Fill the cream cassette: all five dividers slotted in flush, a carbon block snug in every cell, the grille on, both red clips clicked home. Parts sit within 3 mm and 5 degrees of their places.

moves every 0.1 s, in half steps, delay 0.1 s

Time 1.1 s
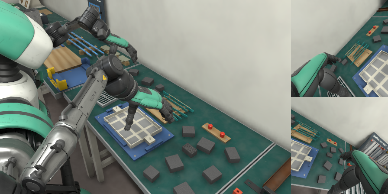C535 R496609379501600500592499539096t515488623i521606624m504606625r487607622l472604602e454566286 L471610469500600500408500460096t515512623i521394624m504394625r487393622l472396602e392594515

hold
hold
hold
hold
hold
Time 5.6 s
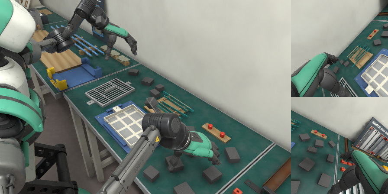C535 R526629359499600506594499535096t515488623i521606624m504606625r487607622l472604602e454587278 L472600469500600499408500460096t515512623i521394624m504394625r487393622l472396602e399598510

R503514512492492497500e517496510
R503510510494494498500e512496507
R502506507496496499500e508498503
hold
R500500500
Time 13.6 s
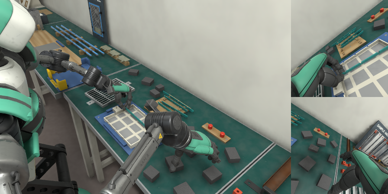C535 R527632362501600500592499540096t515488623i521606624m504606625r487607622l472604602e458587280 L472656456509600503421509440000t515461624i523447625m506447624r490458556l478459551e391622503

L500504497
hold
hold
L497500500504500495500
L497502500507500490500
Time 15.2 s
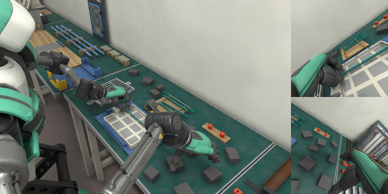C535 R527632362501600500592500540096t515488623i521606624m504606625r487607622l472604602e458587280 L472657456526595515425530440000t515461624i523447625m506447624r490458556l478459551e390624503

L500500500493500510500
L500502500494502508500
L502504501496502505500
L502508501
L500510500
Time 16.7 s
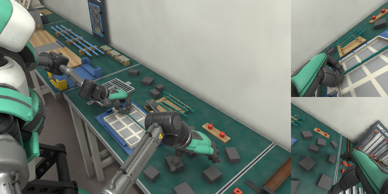C535 R527632362501600500592500540096t515488623i521606624m504606625r487607622l472604602e458587280 L472662456519597511423522440000t515461624i523447625m506447624r490458556l478459551e389625502

Lt500497499i500503499m500502499
Lt500501500i500501500m500501500
Li500499500m500499500
Lt500501500i500498500m500498500
Lt500502500i500497500m500497500
L500496500t500503500i500497500m500497500
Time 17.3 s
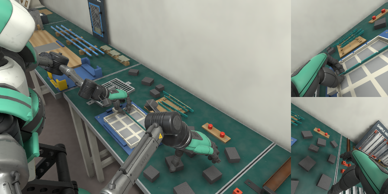C535 R527632362501600500592499540096t515488623i521606624m504606625r487607622l472604602e458587280 L472662456519598511423522440003t515463624i524446625m506445625r490458556l478459551e389625502

L500480500t500504500i500495500m500495500r500500501l500500501
L503460502i500495500r500501504l500500503
L526450512499500502500m500496500l500501503
L554452522499500504500t500501500r500501507l501502506e539480501
L585466532498500506500i500499500e551480495
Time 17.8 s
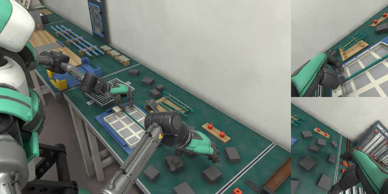C535 R527632361501600500592499540096t515488623i521606624m504606625r487607622l472604602e458587280 L475655457519598510423521440012t515467624i524439625m506439625r490459560l478460554e391623503

L605482539498500506500t500501501m501499501l500500503e555484488
L616492545497500508500r500500502l500500502e559486481
L615496546496502509500r500500502
L616496548494502508500
L616498548495502506500
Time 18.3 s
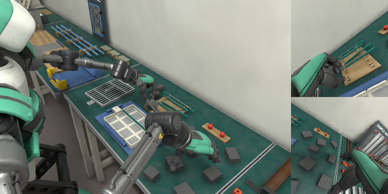C535 R527632361501600500592499540096t515488623i521606624m504606625r487607622l472604602e458587280 L502651468511599507421513440015t515468625i524439625m507438626r490460565l479461559e406619499

L610500543496500505500
L601502539498500506500e564474460
L585508532
L570514529499500502500
L543524519
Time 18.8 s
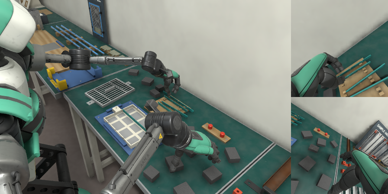C535 R527632362501600500592500540096t515488623i521606624m504606625r487607622l472604602e458587280 L526653477505600504420507440015t515468625i524439625m507438626r490460566l479461559e422614489

L522530511
L506524505
hold
hold
hold
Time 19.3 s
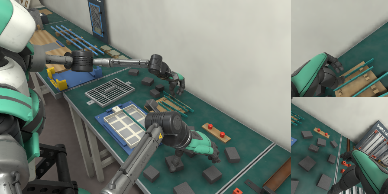C535 R527632362501600500592499540096t515488623i521606624m504606625r487607622l472604602e458587280 L531657479505600504421506440015t515468625i524439625m507438626r490460566l479461559e426614484

Lt500498499m500501499
Lt500493499i500502500m499503499r500500499
Lt500497500m500503500r500501500
Lt500499500i500501500m500501500
Lt500495498i499503499m500503499r500500499l500500499
L500502500500502500500t500499500i500501500m500501500r500499500l500500501
L501512498t500495499i500502500m500502500r500499499l501500500
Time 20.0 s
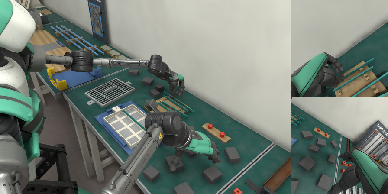C535 R527632361501600500592499540096t515488623i521606624m504606625r487607622l472604602e458587280 L531657479505600504421507440006t515462623i523441625m506442624r490460565l478461559e426614485

L503522500t501493498i500503499m500503499r500500497l501500497
L501522498t500503501i500500501m500500501r500500501l501500500
L500516500i500499501m500499501l500500501
L499512502r500500502l500500502
L499512502
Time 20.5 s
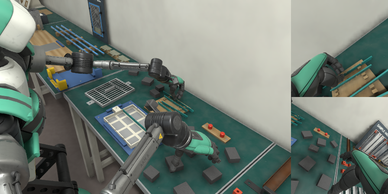C535 R527632362501600500592500540096t515488623i521606624m504606625r487607622l472604602e458587280 L531662479505600504420506440006t515463624i524442626m506442625r490460566l479461559e426615484

L500508500
L501506498
hold
hold
hold
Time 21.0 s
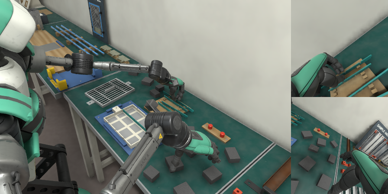C535 R527632362501600500592500540096t515488623i521606624m504606625r487607622l472604602e458587280 L531664479505600504420507440007t515464625i524442626m506442626r490460566l479461559e426616483

Lt500496500i500504500m500503500
Lt500494500i500506500m500506500
Li500507500
Lt500498499i500503499m500501499
L499500502t501494497i499503498m500501498l500500499
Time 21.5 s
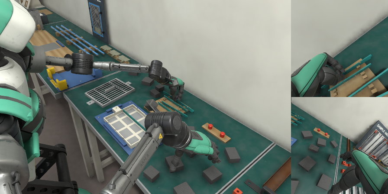C535 R527632361501600500592499540096t515488623i521606624m504606625r487607622l472604602e458587280 L531664479505600504420507440000t515462625i524446627m507446626r490460566l479461559e426616483

Lt501491497i499503498m499502498r500500497l500500497
L500496500
L500480500i499504499m500503499
L497462498501504498500t501493498r500500497l501499498
L487448491501518498500i499505498l501499498
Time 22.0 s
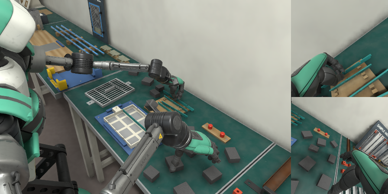C535 R527632362501600500592500540096t515488623i521606624m504606625r487607622l472604602e458587280 L531661479505600504420507440000t515460624i524446626m506446625r491460563l479461556e426616483

L475446480500534500500e473484540
L464456468500554500500r499500497l500500498
L455470463502570501500
L452486460500578503500
L455492463499582502500i499503499m499504498r500499499l500499499
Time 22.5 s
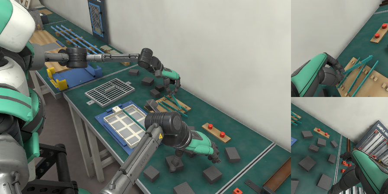C535 R527632362500600500592499540096t515488623i521606624m504606625r487607622l472604602e458587280 L524651473507600503403507478000t515460624i524447625m507445625r490460559l479460553e418613493

L459498465497582500500
L460498466498582499500
L463500466500582500500r500499499
L465500467500582500500
L465500467497582500500
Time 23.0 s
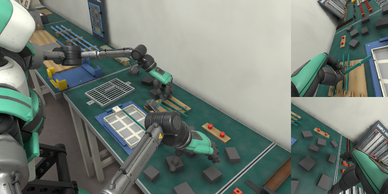C535 R527632362501600500592499540096t515488623i521606624m504606625r487607622l472604602e458587280 L514650464506600498411506546000t515460624i524446626m506446625r490459558l478459553e410613499

L465500470497582500500e521496488
L465500470499582502500
L466500468500582500500
L466500468500582500500
L466500468499582502500
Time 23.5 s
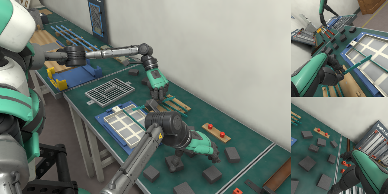C535 R527632362501600500592499540096t515488623i521606624m504606625r487607622l472604602e458587280 L505650456503600494463507593000t515460624i524446626m506446625r490458558l478459553e415613496

L465500467499582502500
L463500466502582501500
L462502465502582501500
L460502463502580501500e542482459
L460506463500574503500e534484463
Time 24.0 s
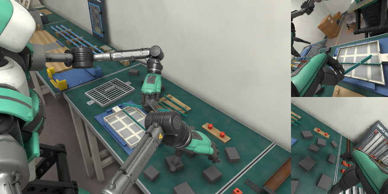C535 R527632362501600500592499540096t515488623i521606624m504606625r487607622l472604602e458587280 L495651447498600493532507594000t515460624i524446626m506446625r490458558l478459553e426610486

L462506465500568503500e527484470
L463512466500558503500e521482478
L467516471502548501500e517478487
L477524481502534501500e511480491
L488528489500522500500e509486491
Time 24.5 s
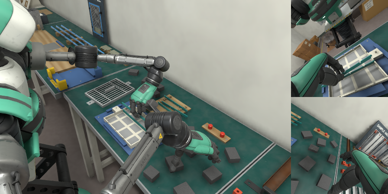C535 R527632361501600500592499540096t515488623i521606624m504606625r487607622l472604602e458587280 L486653439495600496575507565000t515460624i524446626m506446625r490458558l478459553e432606480

L495518496499510502500e506492495
L498506499
L500500500500500500500
hold
hold
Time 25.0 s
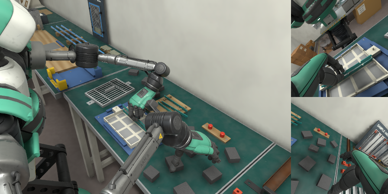C535 R527632362500600500592500540096t515488623i521606624m504606625r487607622l472604602e458587280 L485657438494600496580508560000t515460624i524446626m506446625r490458558l478459553e434604478

L500502503498498503500
L502506504494496505500
L502508504491494506500t500493498r500499500
L502506504491494506500e502500497
hold
